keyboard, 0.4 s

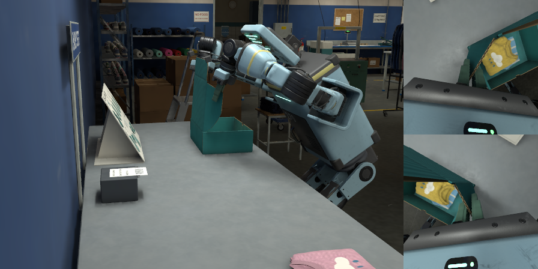R -19 270 2016, -23 93 -30, -80 0 60, 7. L 58 272 1693, -33 93 17, 45 0 89, 7. Base. Camera 515, 0 24 97, 100 0 0

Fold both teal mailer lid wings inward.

R> d6 s5 e8 L> d3 w7 q8
